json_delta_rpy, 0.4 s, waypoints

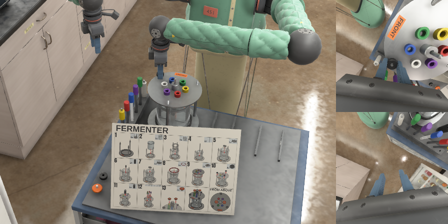R 556 -429 290, 0 0 -100, 78 63 0, 39. L 548 -171 210, 0 0 -100, 96 29 0, 26. Base. Camera 1897 184 1304, -71 -17 -68, -25 97 2

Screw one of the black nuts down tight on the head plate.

{"right": {"position": {"x": 0.1, "y": 0.1, "z": -0.2}}, "left": {"position": {"x": 0.3, "y": 0.0, "z": -0.3}, "rotation": {"roll": -0.1, "pitch": -0.5, "yaw": -48.0}, "grip": 0.00}}
